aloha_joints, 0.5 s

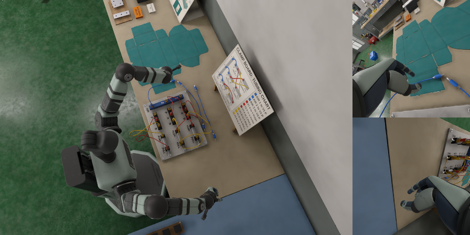R joints 156 16 -18 115 -13 -19 -141, 496 -343 940, 63 -38 -67, -18 78 -60, 13, tips 13 22 105, 13 58 106, 5 36 62, -8 34 56. L joints 144 22 5 99 58 -26 72, 469 430 933, 22 -9 -97, 39 -91 17, 13, tips 13 -22 104, 12 -57 105, 5 -37 62, -8 -34 56. Torso joints 658. Base. Camera 315 -369 2408, 8 33 -94, 94 -33 -4
[2.519, 0.390, 0.091, 1.729, 1.014, -0.457, 1.250, 0.16, 0.013, -0.022, 0.104, 0.012, -0.057, 0.105, 0.005, -0.037, 0.062, -0.008, -0.034, 0.056, 2.725, 0.280, -0.323, 2.004, -0.224, -0.329, -2.464, 0.16, 0.013, 0.022, 0.105, 0.013, 0.058, 0.106, 0.005, 0.036, 0.062, -0.008, 0.034, 0.056, 0.658, 0.000, 0.000, 0.000]

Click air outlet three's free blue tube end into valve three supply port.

[2.456, 0.450, 0.032, 2.102, 0.894, 0.349, 1.529, 0.16, 0.013, -0.021, 0.104, 0.012, -0.057, 0.105, 0.005, -0.037, 0.062, -0.008, -0.034, 0.056, 2.724, 0.280, -0.322, 2.003, -0.224, -0.329, -2.463, 0.16, 0.013, 0.022, 0.104, 0.012, 0.058, 0.106, 0.005, 0.036, 0.062, -0.008, 0.034, 0.056, 0.658, 0.000, 0.000, 0.000]
